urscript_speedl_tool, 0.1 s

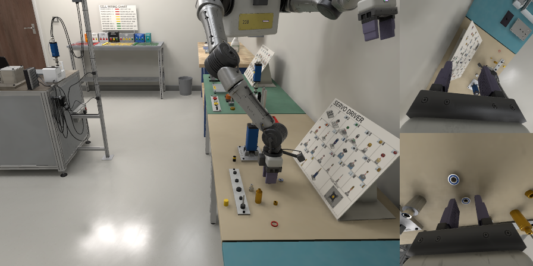R 263 606 907, 0 100 0, 2 0 -100, 34. L 523 95 880, 16 93 -32, -92 2 -40, 55. Base. Camera 633, 0 42 91, 100 0 0

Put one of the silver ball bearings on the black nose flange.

speedl(in_tool([0.002, 0.001, 0.032, 0.00, 0.00, 0.00]), a=5) # right
rq_move(162) # right
speedl(in_tool([0.000, 0.000, 0.000, 0.00, 0.00, 0.00]), a=5) # left
rq_move(106) # left
set_base([0.000, 0.000, 0.00])
